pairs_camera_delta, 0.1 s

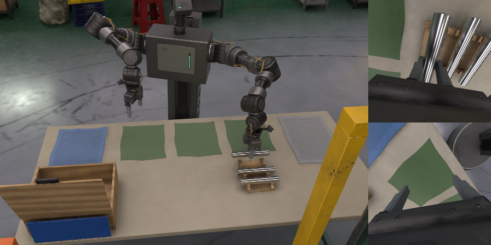R -253 -68 1817, -2 78 63, 38 -58 72, 101. L 317 149 1695, -1 78 63, 11 63 -77, 29. Base. Camera 1259, 1 -78 -63

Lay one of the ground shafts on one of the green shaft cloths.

R: position x=-11 y=+1 z=+5 rotation rx=-0.1 ry=+7.0 rz=+5.7 grip=-4 | L: position x=-34 y=-13 z=+6 rotation rx=+0.1 ry=+0.0 rz=+0.0 grip=-29 | base forward=+0 left=+0 turn_left=+0.0
